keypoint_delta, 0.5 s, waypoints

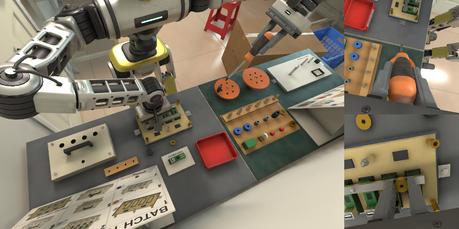R -42 606 294, 0 100 0, -89 0 -46, 19. L 302 365 456, -45 87 -20, -40 0 91, 29. Base. Camera 1451, 4 88 48, 100 -5 0

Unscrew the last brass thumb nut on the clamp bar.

R500500500463500502536500498 L500500500511500475489500525 B500500500
